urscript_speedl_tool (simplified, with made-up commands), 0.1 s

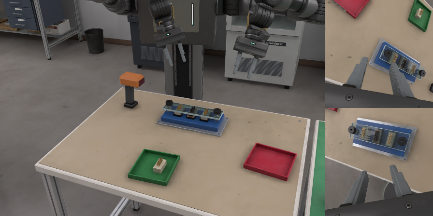R 32 530 1243, 28 91 -29, -96 27 -8, 41. L 262 542 1135, -33 84 -43, -94 -29 17, 42. Camera 744, -2 51 86, 100 5 0

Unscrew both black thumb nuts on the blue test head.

right: speedl(in_tool([0.062, 0.069, 0.106, -0.42, -0.33, 0.47]), a=5)
right: rq_move(159)
left: speedl(in_tool([0.008, 0.084, 0.126, 0.40, -0.58, -0.15]), a=5)
left: rq_move(159)
